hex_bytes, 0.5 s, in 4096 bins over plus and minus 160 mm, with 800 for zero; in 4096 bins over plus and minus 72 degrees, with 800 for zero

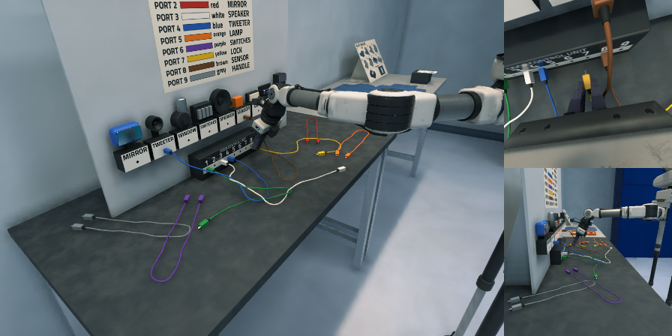R 1 428 986, -36 88 30, 62 -1 78, 12. Base. Camera 497, -2 47 88, 100 4 0

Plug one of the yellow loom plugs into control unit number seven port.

7E48208C2800800800FFF800800800
